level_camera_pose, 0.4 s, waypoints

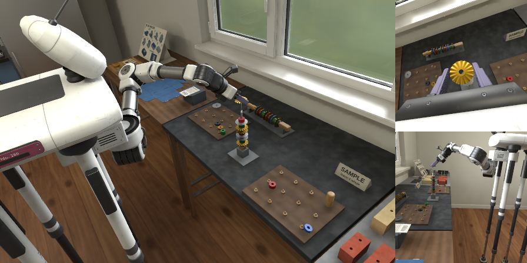R 105 585 1012, 61 71 34, 48 1 -88, 53. Base. Camera 902, -7 58 81, 99 13 0
R526646503561571534548501412053 B500500500

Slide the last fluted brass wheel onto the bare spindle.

R526655503561571534548501412048
